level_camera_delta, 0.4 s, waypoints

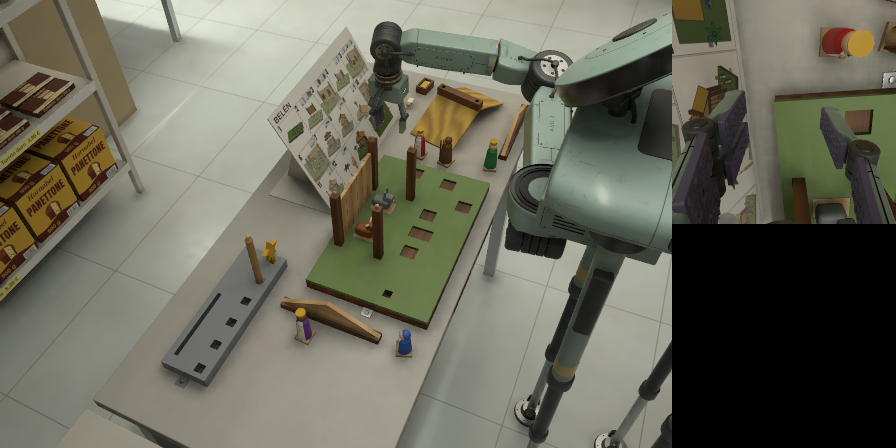R 71 1009 1247, 4 100 8, 86 1 -50, 56. Base. Camera 1142, -5 74 67, 100 7 0

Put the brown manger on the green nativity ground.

R500500500501500500500 B494485500
